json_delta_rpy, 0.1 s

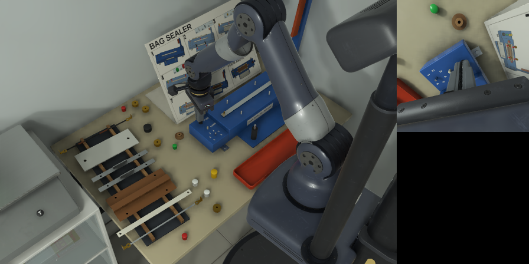R 505 -21 76, 0 0 -100, 94 -35 0, 4. Base. Camera -176 714 1185, 44 -47 -76, -73 -68 0

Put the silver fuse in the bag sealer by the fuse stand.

{"arm": {"position": {"x": 0.0, "y": -0.2, "z": -1.8}, "grip": 0.00}}
